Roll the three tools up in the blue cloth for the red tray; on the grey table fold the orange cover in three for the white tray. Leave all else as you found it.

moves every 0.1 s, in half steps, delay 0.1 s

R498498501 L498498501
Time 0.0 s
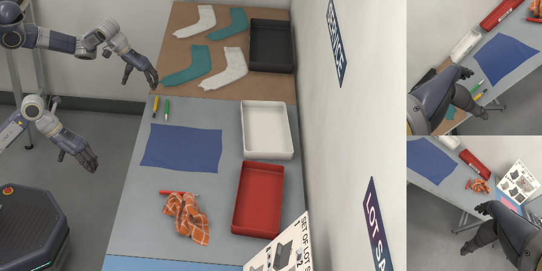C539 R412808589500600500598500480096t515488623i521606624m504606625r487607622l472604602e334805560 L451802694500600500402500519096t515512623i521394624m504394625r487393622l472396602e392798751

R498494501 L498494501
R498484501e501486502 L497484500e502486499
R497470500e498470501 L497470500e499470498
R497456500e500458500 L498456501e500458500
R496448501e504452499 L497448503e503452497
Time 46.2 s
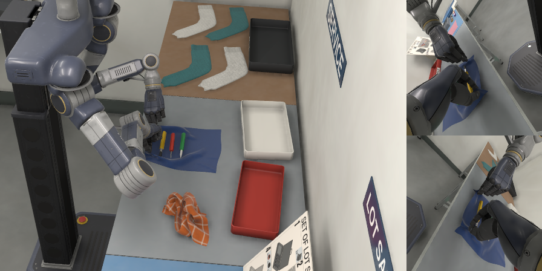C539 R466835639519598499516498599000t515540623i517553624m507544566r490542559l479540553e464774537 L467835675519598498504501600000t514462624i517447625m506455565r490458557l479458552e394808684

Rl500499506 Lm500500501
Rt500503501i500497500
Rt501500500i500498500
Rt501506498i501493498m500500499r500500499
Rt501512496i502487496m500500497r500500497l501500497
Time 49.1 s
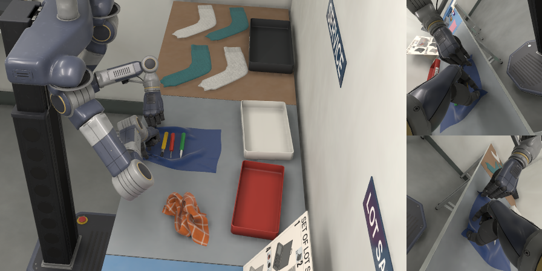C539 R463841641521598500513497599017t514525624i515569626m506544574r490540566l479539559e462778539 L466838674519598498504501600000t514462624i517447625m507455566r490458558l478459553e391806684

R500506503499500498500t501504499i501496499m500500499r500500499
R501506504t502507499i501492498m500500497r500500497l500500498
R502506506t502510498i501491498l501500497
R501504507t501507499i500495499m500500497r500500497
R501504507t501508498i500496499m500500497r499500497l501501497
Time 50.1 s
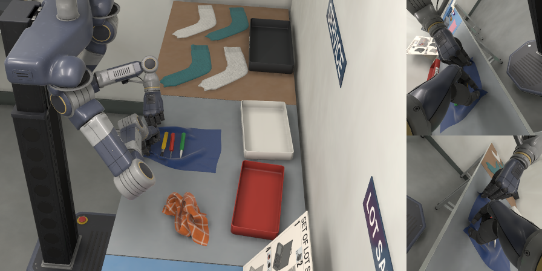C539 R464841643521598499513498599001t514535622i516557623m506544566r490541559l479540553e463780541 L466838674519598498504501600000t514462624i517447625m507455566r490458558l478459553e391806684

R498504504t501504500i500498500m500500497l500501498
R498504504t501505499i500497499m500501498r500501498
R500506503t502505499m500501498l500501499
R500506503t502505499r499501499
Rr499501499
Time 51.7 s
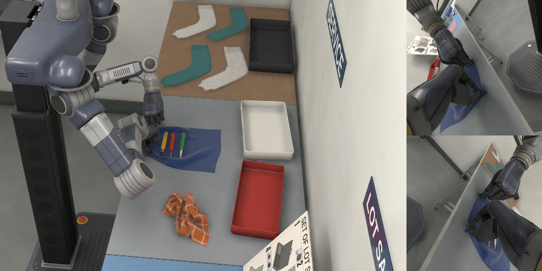C539 R464841644521598499513498599000t514538622i517553623m506545563r490543556l478542551e463781542 L466838674519598498504501600000t514462624i517447625m507455566r490458558l478459553e390806688

Le490494540
Le491492542
L499500498e491490545
Le493488548
Le494488552
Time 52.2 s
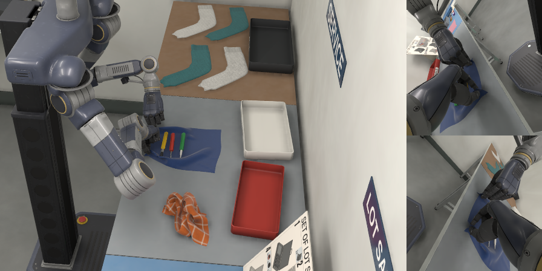C539 R464841644521598499513498599000t514538622i517553623m506545563r490543556l478542551e463781542 L466838674519598498504501600000t514462624i517447625m507455566r490458558l478459553e388804700

L498500501e496486554
Le497482555
Le499478558
Le502476561
Le505472564
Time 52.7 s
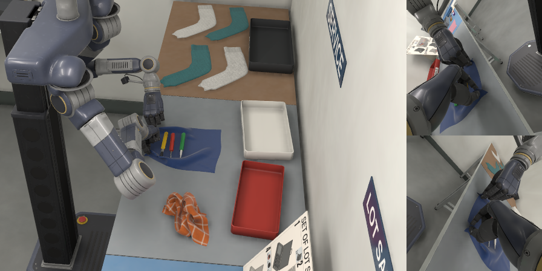C539 R464841644521598499513498599000t513538622i517553623m506545563r490543556l478542551e463781542 L466838674519598498504501600000t514462624i517447625m507455566r490458558l478459553e388799715

Le504478549
hold
hold
hold
R501502502t503507498i501496499
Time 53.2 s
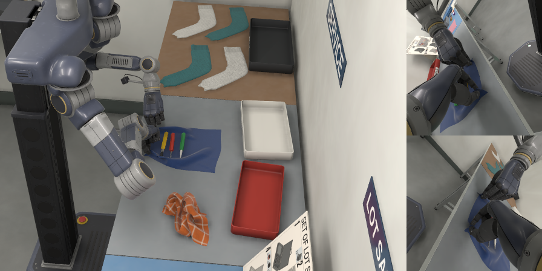C539 R464841644521598499513498599000t514538622i517553623m506545563r490543556l478542551e463781542 L466838674519598498504501600000t514462624i517447625m507455566r490458558l478459553e389796721

R500500503i501495499 L499498498
R500496503t502507498 L499494498
R500490503501500502500t502508498i501494498 L500492497
R503478500500502503500t501506499i500496499 L502488496
R503472500500504503500t501502500i499499500 L503486497501502502500
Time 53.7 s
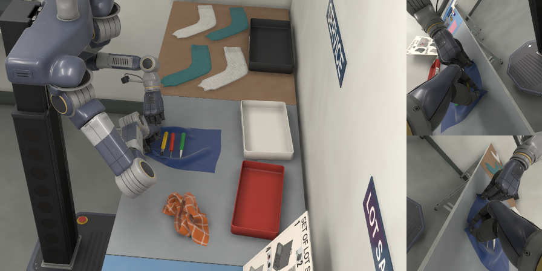C539 R464839644520598499514498599000t514539623i517554624m506545563r490543556l478542551e464780542 L467836674519598498504501600000t514462624i517447625m507455566r490458558l478459553e389797721

R504474502500502503500t501501500i499500500m500500501r500500501 L503488497
R506480500500502503500i500499500m500500502r500500502l501500501 L503490497
R500488500t501502500m500500503l501499502
hold
hold
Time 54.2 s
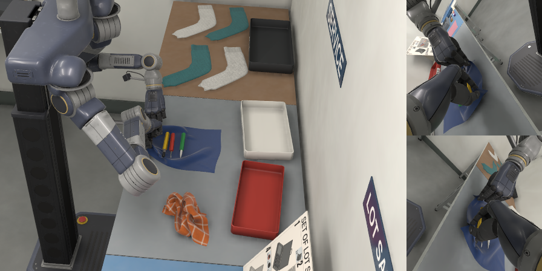C539 R465835645518598499516498599000t515539623i516554624m506545565r490542558l479541553e466778543 L467834673518598498505501600000t514462624i517447625m507455566r490458558l478459553e392798720

Ri501497499r500499501
Rt501502499
Ri500497499
R499500498
R500500497
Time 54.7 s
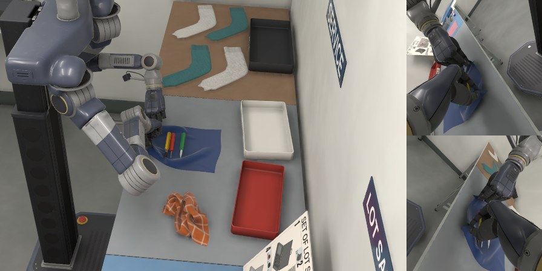C539 R465835645518598499516498599000t515539623i516554624m506545565r490542559l479541553e466778543 L467834673518598498505501600000t514462624i517447625m507455566r490458558l478459553e392798720

hold
hold
hold
R519484497501500510500 L517482499497484500500
R537468495501502520500 L537466495494470500500
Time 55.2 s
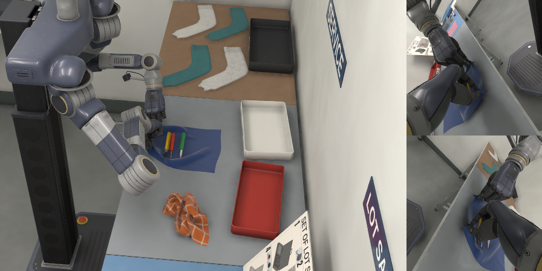C539 R467834644515599499516499599000t515539623i516554624m506545565r490542559l479541553e468775542 L469833673518598498500502600000t514462624i517447625m507455566r490458558l478459553e392799719

R547464494501504526500t501504499 L549466493495466504500
R554474493502506527500t501503500 L553476494495466507500
R557486493503508531500 L557486496498468513500
R557496493503510531500 L559496495501472517500
R551506496504508526500 L552506493501480520500t501495499
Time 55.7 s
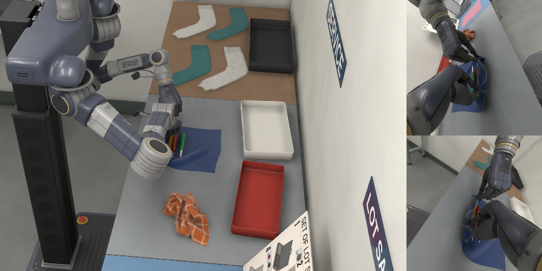C539 R481828643489599500522502598000t515539624i516554624m506545565r490542559l479541553e476758541 L484828672509600500470503595000t514462624i517447625m507455566r490458558l478459553e407810704

R539512496502506521500 L540512495503488519500
R533514496501506520500t501503499 L532516494503492519500t502493498i501505498l501500499e582510349
R535522494501506520500 L533522493502494524500t502492498i501507498m500500499r500499499l501499499e598488349
R537532495502506521500 L542528494503496531500t502491497i502509497m500500498r500499498l500499498
R541536496500504521500i501496499 L547530494506500535500t502490496i502510496
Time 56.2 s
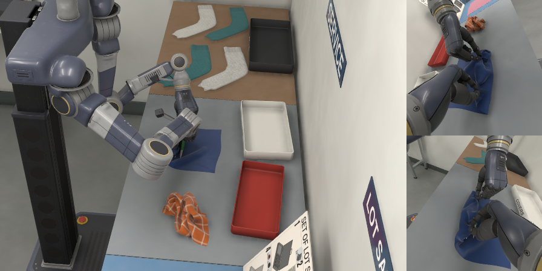C539 R491833642469595504527505596000t515539624i516554624m506545565r490542559l479541553e475765544 L494834670485599500462494592000t514462624i517447625m507455565r490458558l479459552e431810668

R539534496498504520500 L544532497506502535500t502488496i502511496m500500498e587476479
R529528497500504516500t501505498i501495498r500501499 L534526500505500527500e560486509
R517520499501504510500m500500499l500501499 L520520502504498517500r500499499e537494516
R503512500t500504499i500497499 L506512500503500510500e517498511
R494506500m500499500 L497506500t502490497i501508497
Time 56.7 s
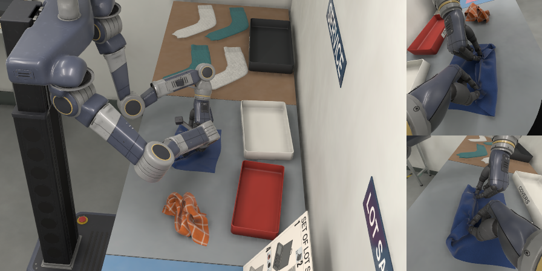C539 R498840641457590505529509595000t515539623i517554624m506545565r490542558l478541552e475771550 L501840670463593504466482592000t514462624i517447625m507455563r490457556l478458551e446807668

R493504501500500500500l500500501 L493502501t501494498i500504498
R493502501m500500501r500500501 L493502501m500500501r500501501l501500501
L494502500m500500502r500501502
Lt502493498i501506498
Lt502492498i501508498r499500500
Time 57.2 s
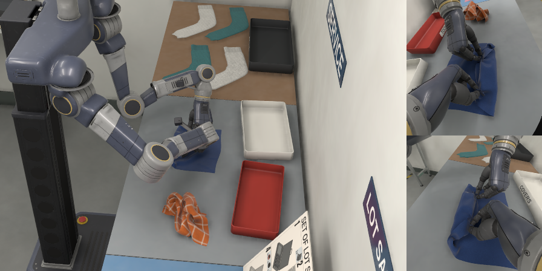C539 R497841641457590505529509595000t515539624i516554625m506544566r490542559l478541553e475771550 L501840670463593504466482592000t514461624i516447625m507455565r490458558l478459552e445807668

Lt502491497i501509497m500500499r500500499
Lt503489496i502510496l500500499
Lt502487496i502511496r500499499
Rl501499500 Lm500500499r500499499
R499500498t501501500i500499500m500500501r500499501l501499501 L497500503t502491497i501507497m500500501r500500501l500500501
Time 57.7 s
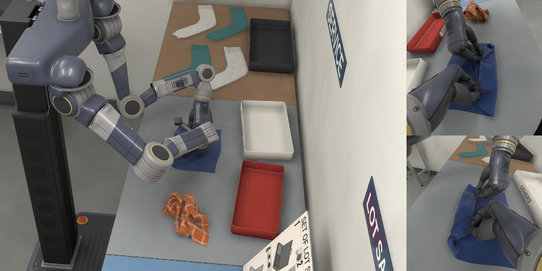C539 R497841641457590505529509595000t515539624i516554625m506544566r490542559l478541553e475771550 L501840670463593504466482592000t514462624i517447625m507455564r490457557l478459551e445807668

R498498494t500494500i499507500m500498504r500500502l500500502 L498500507t502501499i500496499m500500502e502502509
R498498494498500501500t500487501i499513501m500500504r500497504l501498503 L499500508t501511500i498486500m500500506r500501505l501502505e503504516
R498498494t500486501i499515501r500498504l501498504 L499500508t501515501i498484501m500501509r500502508l500502504e503504516
R498498494t500488501i499511501m500500502r500499504 L500498506i498485501l500501503e502502514
R499498493t500495500i499508500m500500502r500501503l500500502 L500498506t500506500l500500502e502502514
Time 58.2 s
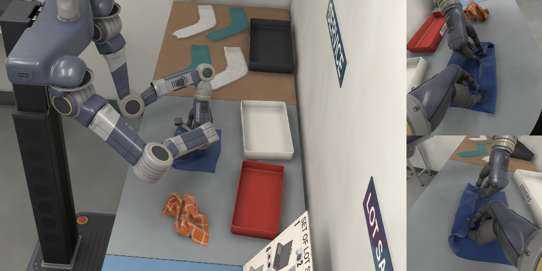C539 R497840639456590504528510595015t515526625i516567625m506544570r490540564l479538558e475771549 L501840672463593504466482592014t515474625i515435625m507456572r490459564l478460556e445808671

R501492492500500497500i499506500m500500502r500500502 L505494509499500498500m499500502r500500502e502504524
R502484487499500496500m500500502l500500501 L506486513499500496500i499495501l501500502e501506538
R504472486498502491500i500499500m500500502l500500501e500474479 L507472518498498491500i500499500e498508544
R503460485500504487500e498466470 L509460523498494486500i500502500l500500502e498506544
R498460486499512483500i500497500m500500502 L509460532500488484500e497504534
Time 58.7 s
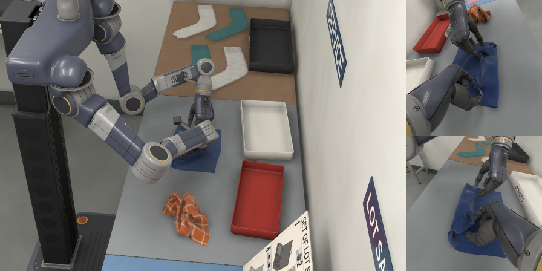C539 R498835636462592504530508595019t515524625i515571625m507544573r490540566l479539559e474766544 L503835676469595503463485592018t515476624i515429625m506456574r490459566l479460558e445810681

R494466490497520481500 L510466539500480484500
R488474495499526480500 L510472546499474483500l501501501
R483480499500530482500 L510476552499470483500
R480482501500532482500 L510478555499468483500
R479482502500532482500 L511478553499468483500
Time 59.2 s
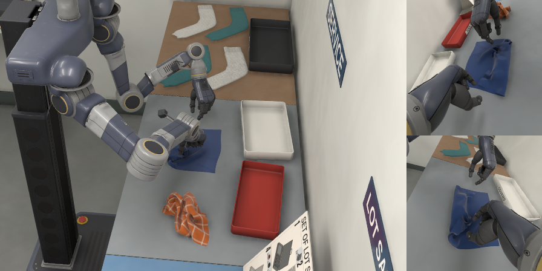C539 R496828635481598510554502584018t515524625i515570625m507544574r490540566l478539559e472755535 L507827688484599496440494580017t515476624i515430626m506456574r490459566l479461560e442811684

R480482504500532482500 L511478553500466484500
R483482504499534480500 L508478553500466484500
R484480503500534479500 L508480553500468484500
R486482502500534479500 L510480552499468483500
R487482503499532480500 L509480550500468484500
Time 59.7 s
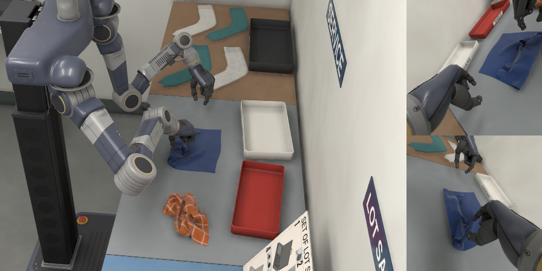C539 R492823636503599513576489564018t515524625i515570625m507544575r490540566l478539559e462772534 L511822703502600493418505557017t515476624i515430626m506456574r490459566l479461560e440811685

R485484504497530481500 L509480548500470484500
R487488503498524486500 L507484539500476487500
R490492501499516490500 L504490526501484492500
R494496500499510493500 L502494512500492494500
hold
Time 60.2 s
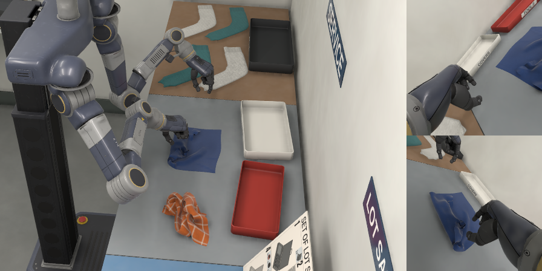C539 R490820636517598510586480548018t515524625i515570625m507544575r490540566l478539559e457784539 L513818712513599494410514540017t515476624i515430626m506456574r490459566l479461560e438812685

hold
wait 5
Rt501501500i500501500
Rt521505500i500515500m499500508r500500502
Rt543528490i502542494m497518538r499502523l500500510
Rt550548474i506561481m495566549r495535552l495513535
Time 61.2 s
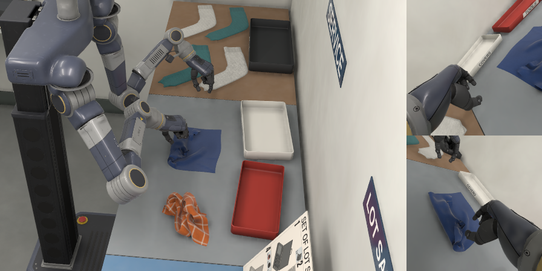C539 R490820636518598510586480547020t536530624i515586625m506544587r490539571l479538561e458784540 L513818712513599494410514540017t515476624i515430626m506456574r490459566l479461560e437812685

Rt531562459i508556473m498598525r493588541l485551542
Rt497558457i509529482m501592490r494598511l480580517
Rt488536472i506511490
Rt490515488i504506494m501518485r500524485l492537482
Rt495504497i502505495r499509491l501509493
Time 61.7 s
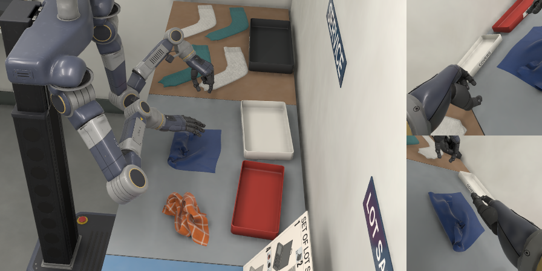C539 R490820636518598510586480547029t559602575i526641600m505652604r483639604l459618590e458784540 L513818712513599494410514540017t515476624i515430626m506456574r490459566l479461560e438812685

R494506505500504497500t497501500r499506494l501505495
R484526521502514490500t497501500m500501499
R473544536504524486500r500502498 L497498500
R467552544504530483500t500501499e470568576
R466552547506530482500e465564579
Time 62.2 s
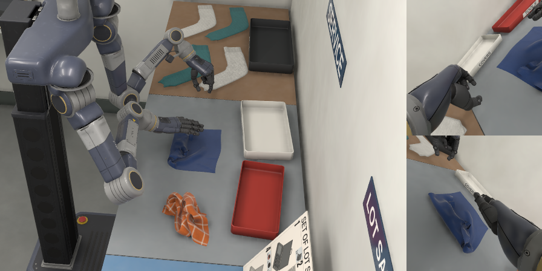C539 R486829643528596509590471533030t556604575i527644597m504654602r482645598l460622586e453796551 L513818712513599494410514540017t515476624i515430626m506456574r490459566l479461560e437812685

R468552546506530482500
R468552543506530482500
R469550544504528481500t501500500 L499498498
R472546542506526482500
R476536531504520486500
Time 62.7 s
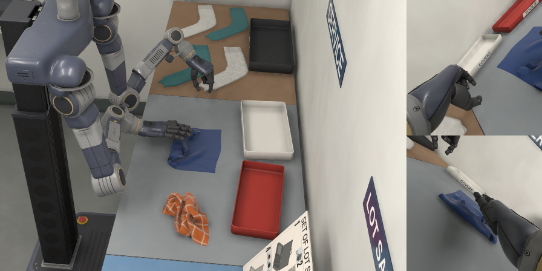C539 R479842655545589504589454506030t557604574i527644597m504654602r482645598l460623586e433811573 L513818712513599494410514540017t515476624i515430626m506456574r490459566l479461560e438812685

R483528517501512492500e453512537
R488522510500510494500t498500501e499502530
R490520513502510493500
R486522517502510493500
R486528517503510495500t499501500
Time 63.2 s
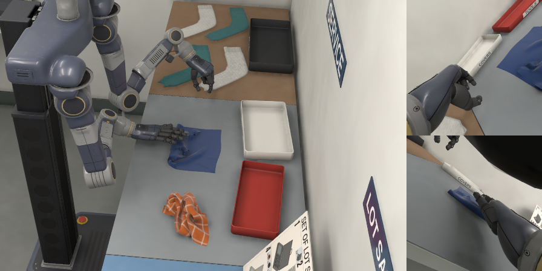C539 R476849659552585499585448495030t556604575i527644597m504654602r482645598l460623586e433811583 L513818712513599494410514540017t515476624i515430626m506456574r490459566l479461560e438812685

R486534514502508496500
R490528506500504497500
R493518501t501500500
R497508500
Rt499500500
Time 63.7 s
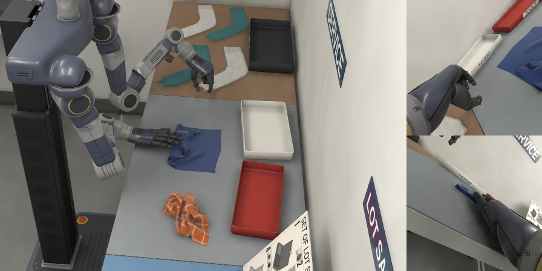C539 R474855661554584498584446491030t557604574i527644597m504654602r482645598l460623586e436810589 L513818712513599494410514540017t515476624i515430626m506456574r490459566l479461560e438812685

R499500498t501500500
Rt499500500
hold
hold
R499502498
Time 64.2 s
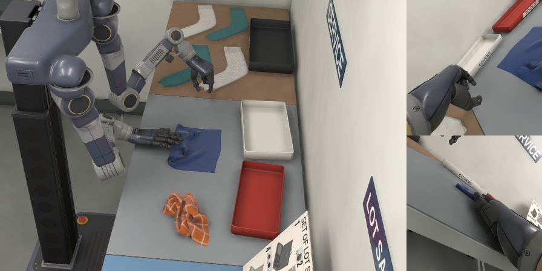C539 R474855661554584498584446492030t555604574i527644597m504654602r482645598l460623586e436810589 L513818712513599494410514540017t515476624i515430626m506456574r490459566l479461560e438812685

R502504499
R520506496
R537504495
R545504494
R547506494
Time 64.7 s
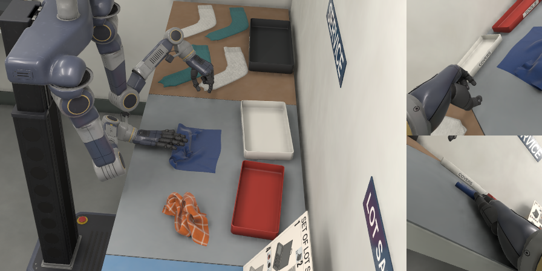C539 R481856661554584498584446492031t555604574i527644596m504654602r482646596l460623585e437810588 L513818712513599494410514540017t515476624i515430626m506456574r490459566l479461560e438812685

R547506494501500502500i500501499r500499500
R547506494i500499501r500498502
R546506492
R545504491i500499501r500497503
R528504492i500498502r500497503
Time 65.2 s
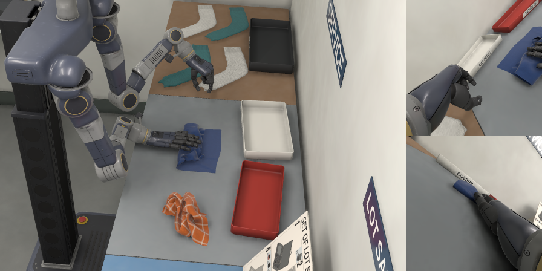C539 R493857660554584498584446492031t556604574i527645595m504654602r483646596l460623585e439809586 L513818712513599494410514540017t515476624i515430626m506456574r490459566l479461560e438812685

Rr500497504
R499506498i499497502
Rr500497504
Ri500497503r500496504
Ri500497503
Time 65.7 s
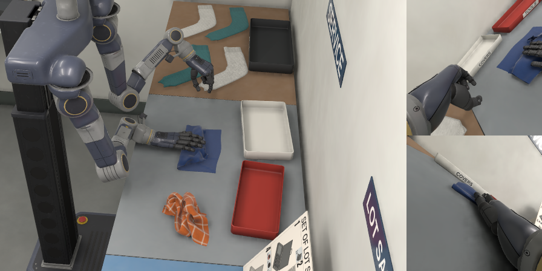C539 R495857659554584498584446492030t555604574i526644595m504654602r482646596l460623585e440809586 L513818712513599494410514540017t515476624i515430626m506456574r490459566l479461560e438812685

Ri500497504r500496505
Ri500499502r500496505
Ri500497504
Rr501495505
hold
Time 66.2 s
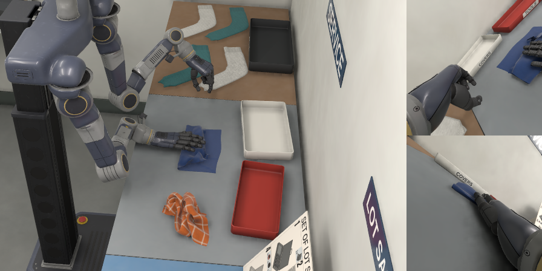C539 R495856659554584498584446492031t555604574i527644596m504654602r482646596l460623585e440809586 L513818712513599494410514540017t515476624i515430626m506456574r490459566l479461560e438812685

Ri500496504r501495506
Ri500496505
hold
Ri500496505r500495505
Ri500496504r500496504
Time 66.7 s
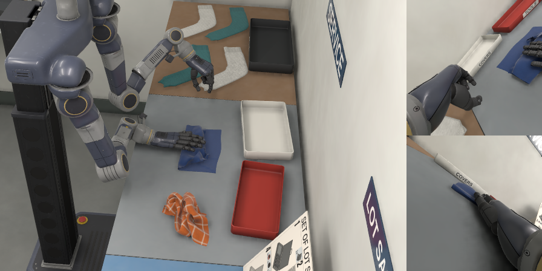C539 R495856659554584498583446492030t555604574i527644597m504654602r482645597l460623585e440809586 L513818712513599494410514540017t515476624i515430626m506456574r490459566l479461560e438812685

Rr501495505
Rr501495505
hold
Ri500497504
hold
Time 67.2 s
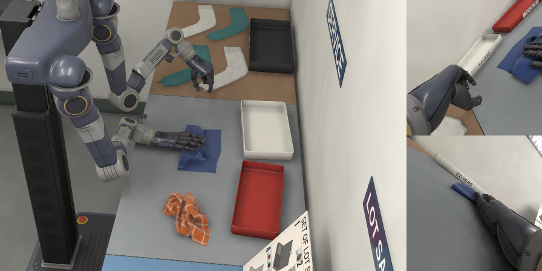C539 R495856659555584498583445492030t555604574i527643597m504654602r483645597l460623585e440809586 L513818712513599494410514540017t515476624i515430626m506456574r490459566l479461560e438812685

hold
hold
Rr500495506
hold
hold
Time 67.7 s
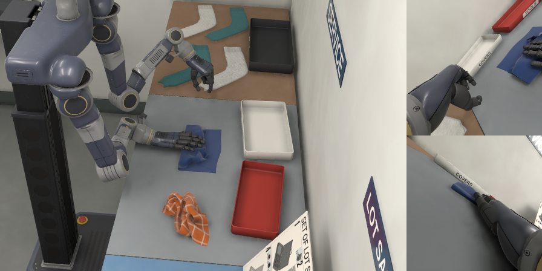C539 R495856659555584498583445492030t555604574i527644597m504654602r482645597l460623585e440809586 L513818712513599494410514540017t515476624i515430626m506456574r490459566l479461560e438812685

Ri500497503
hold
R496508498
hold
hold
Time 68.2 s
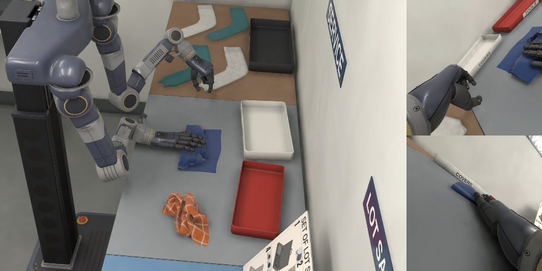C539 R495856659555584498583445491030t556604574i527643597m504654602r482645598l460623585e440809586 L513818712513599494410514540017t515476624i515430626m506456574r490459566l479461560e438812685

hold
hold
hold
hold
hold
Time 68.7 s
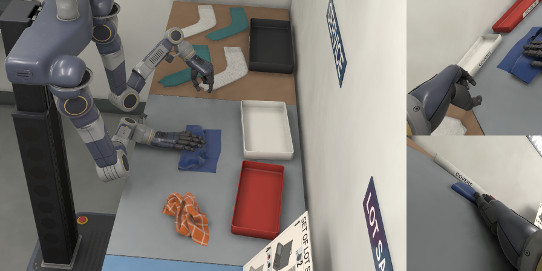C539 R495856659555584498583445491030t555604574i527643597m504654602r482645598l460623585e440809586 L513818712513599494410514540017t515476624i515430626m506456574r490459566l479461560e438812685

Ri499498503r501495505
hold
hold
Ri500497502
Ri501498502
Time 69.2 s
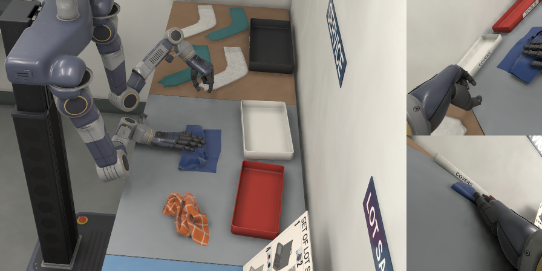C539 R495856659555584498583446492030t555604574i526644597m504654602r483645597l460623585e440809586 L513818712513599494410514540017t515476624i515430626m506456574r490459566l479461560e438812685

Ri501497502
hold
Ri500497503
hold
Ri500496504
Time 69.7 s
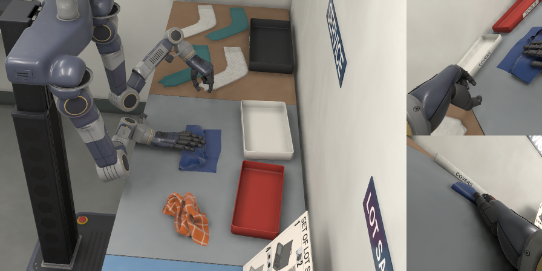C539 R495856659554584498583446492030t555604574i527643597m504654602r483645597l460623585e440809586 L513818712513599494410514540017t515476624i515430626m506456574r490459566l479461560e438812685

Ri500498503r500494506
Ri500497504
hold
Ri500498503
Rr500494506
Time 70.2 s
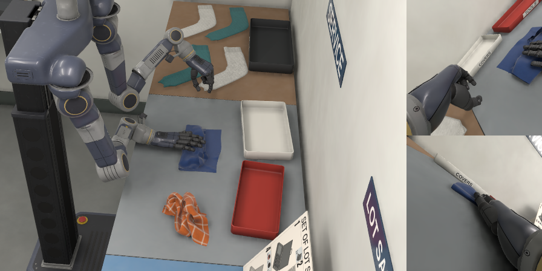C539 R495856659555584498583445492030t555604574i527643597m504654602r483644597l460623585e440809586 L513818712513599494410514540017t515476624i515430626m506456574r490459566l479461560e438812685

Ri499498502
Rr500495506
hold
Rr500494507
Rr500494506
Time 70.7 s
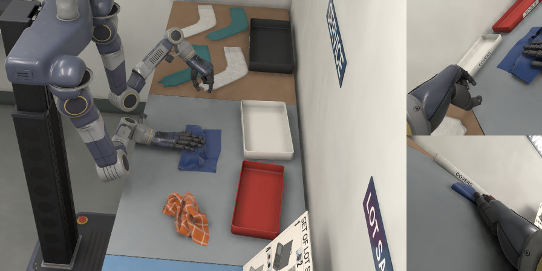C539 R495856659555584498583445492030t555604574i526643597m504654602r482645597l460623585e440809586 L513818712513599494410514540017t515476624i515430626m506456574r490459566l479461560e438812685

hold
Ri500498502
hold
hold
Ri501498502
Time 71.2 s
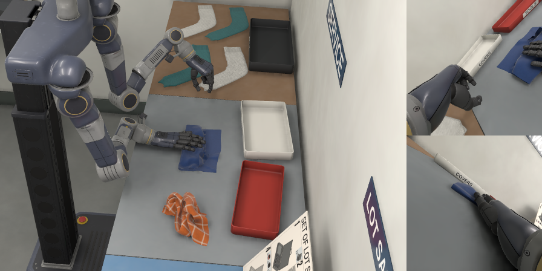C539 R495856659555584498583445492030t555604574i526643597m504654602r482645597l460623585e440809586 L513818712513599494410514540017t515476624i515430626m506456574r490459566l479461560e438812685

Rr500495506
hold
Ri500498502
hold
Rr501495505
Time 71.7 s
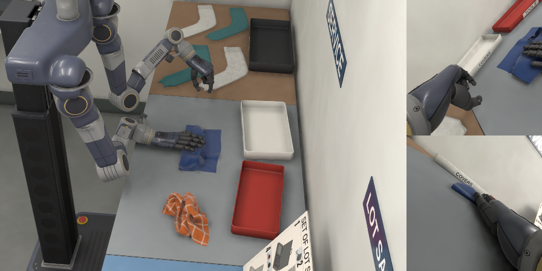C539 R495856659555584498583445492030t555604574i527643597m504654602r482645597l460623585e440809586 L513818712513599494410514540017t515476624i515430626m506456574r490459566l479461560e438812685

hold
Rr501494506
hold
hold
Ri499498503
